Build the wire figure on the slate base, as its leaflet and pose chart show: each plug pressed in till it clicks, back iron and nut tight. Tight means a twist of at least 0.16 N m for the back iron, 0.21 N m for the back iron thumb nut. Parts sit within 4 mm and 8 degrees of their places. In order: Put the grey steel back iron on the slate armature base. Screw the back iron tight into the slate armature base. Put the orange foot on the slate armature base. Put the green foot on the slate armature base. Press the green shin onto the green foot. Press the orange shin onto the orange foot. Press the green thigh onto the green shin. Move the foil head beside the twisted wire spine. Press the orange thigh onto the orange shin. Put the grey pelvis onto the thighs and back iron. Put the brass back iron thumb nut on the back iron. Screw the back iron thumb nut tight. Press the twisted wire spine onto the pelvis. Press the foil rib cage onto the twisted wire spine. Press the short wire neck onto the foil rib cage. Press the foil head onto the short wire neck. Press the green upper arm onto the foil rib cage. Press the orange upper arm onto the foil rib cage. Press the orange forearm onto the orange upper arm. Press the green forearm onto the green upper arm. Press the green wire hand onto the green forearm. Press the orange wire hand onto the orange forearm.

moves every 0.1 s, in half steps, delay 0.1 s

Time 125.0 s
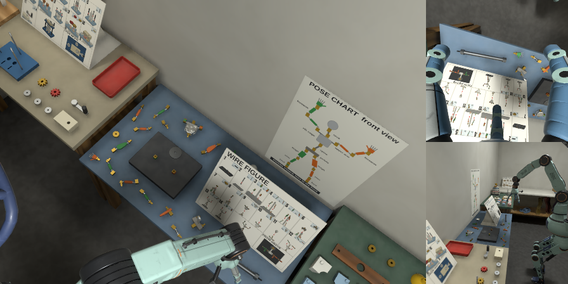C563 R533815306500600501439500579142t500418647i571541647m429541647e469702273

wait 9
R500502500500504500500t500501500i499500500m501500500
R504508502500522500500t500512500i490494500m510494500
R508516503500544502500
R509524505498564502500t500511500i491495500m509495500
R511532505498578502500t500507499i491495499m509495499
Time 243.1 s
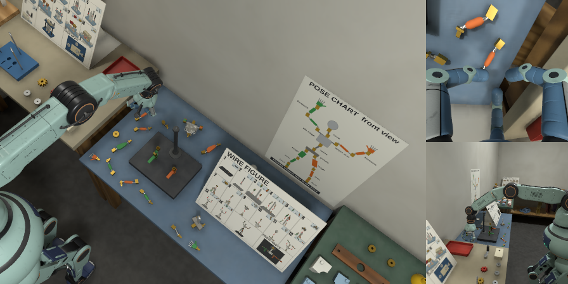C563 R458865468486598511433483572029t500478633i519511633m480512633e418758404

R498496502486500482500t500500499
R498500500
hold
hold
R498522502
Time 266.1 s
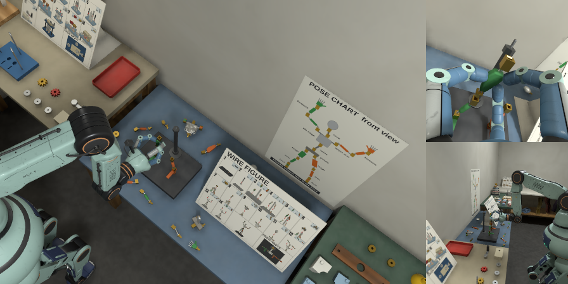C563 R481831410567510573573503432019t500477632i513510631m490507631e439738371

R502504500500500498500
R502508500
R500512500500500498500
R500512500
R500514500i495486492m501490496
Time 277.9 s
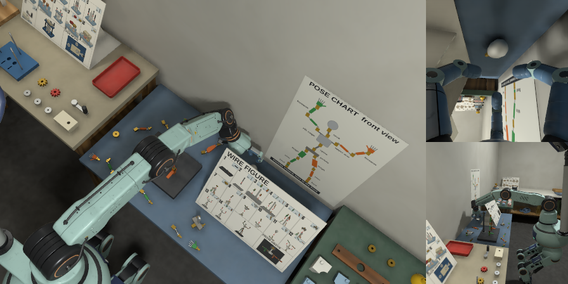C563 R571862409559575469573467560050t500467634i529517634m472516634e479779372

R502502500500500498500
hold
hold
R504516496
R509534493
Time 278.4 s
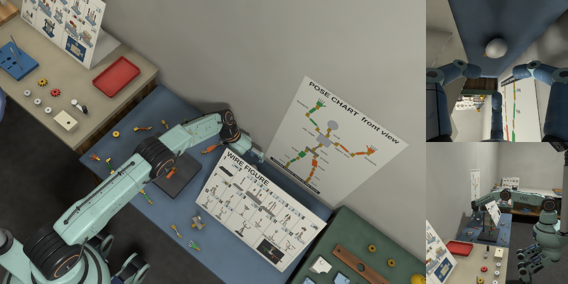C563 R571863409559574469573467560050t500467634i529517634m472516634e479780372

R513544493
R513542493
R513538493
R511534495
R508526497
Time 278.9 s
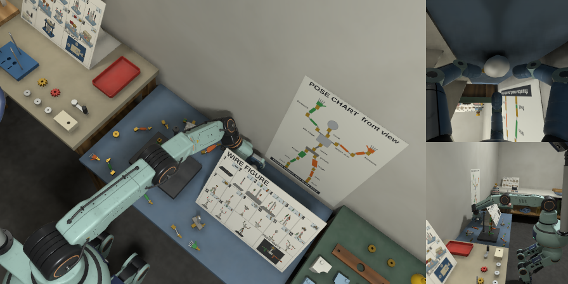C563 R574874407559574469573467560050t500467634i529517634m472516634e481793371

R506520497
hold
R502502500
hold
hold
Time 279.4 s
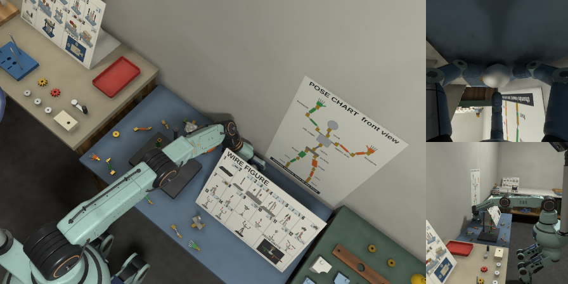C563 R575877407559574469573467560050t500467634i529517634m472516634e481796370

R500502498t500505499i496497499m504498499
R502502498
R504502498i496498499
R502504500i495497499m505497499
Ri495498500
Rt500507500i495497500m504497500
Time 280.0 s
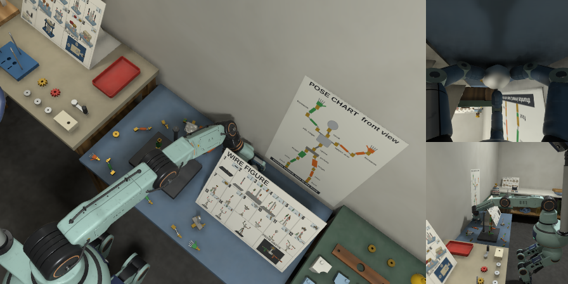C563 R576878407559574469573467560039t500472633i524514633m477513633e481798370

Rt500506500i496498500m504498500
Ri495497500m504498500
Rt500500498i497498498m503498498
Rt500503496i493495495m507496495
Rt500507494i489493492m511493492
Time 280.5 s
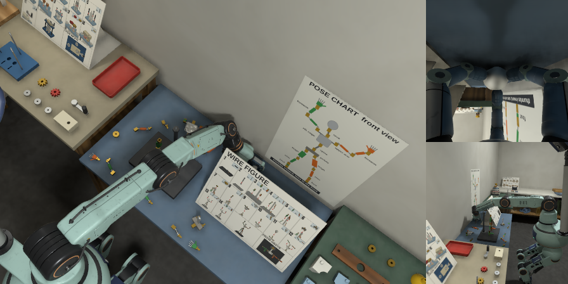C563 R576878407559574469573467560032t500475633i520512633m480512633e481798370

Rt500509495i489494493m512494493
hold
Rt500508496i491494495m512494493
hold
hold
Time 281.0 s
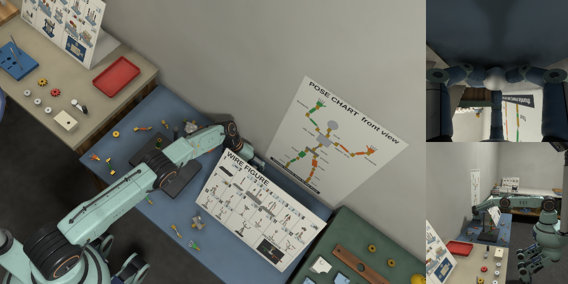C563 R576878407559574469573467560031t500475632i518511631m479511632e481798370

R502498500
R500496500
R496488502
R492478503
R489470505
